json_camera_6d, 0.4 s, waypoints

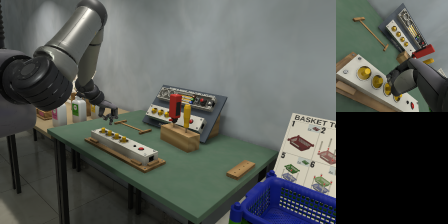R -252 47 1051, -1 96 26, 79 -15 59, 0, tips 19 39 69, 14 44 106, 5 37 64, -8 34 57. Base. Camera 433, 5 -96 -26
{"arm": {"position": [-0.252, 0.047, 1.051], "rotation": [-0.609, -0.214, 0.764, 0.793, -0.153, 0.589], "gripper": 0.000, "thumb": [0.019, 0.039, 0.069], "index": [0.014, 0.044, 0.106], "middle": [0.005, 0.037, 0.064], "ring": [-0.008, 0.034, 0.057]}, "base": [0.000, 0.000, 0.000]}

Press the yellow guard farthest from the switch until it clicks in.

{"arm": {"position": [-0.256, 0.043, 1.055], "rotation": [-0.750, -0.205, 0.629, 0.661, -0.230, 0.714], "gripper": 0.000, "thumb": [0.017, 0.037, 0.068], "index": [0.015, 0.040, 0.104], "middle": [0.005, 0.037, 0.063], "ring": [-0.008, 0.033, 0.056]}, "base": [0.000, 0.000, 0.000]}
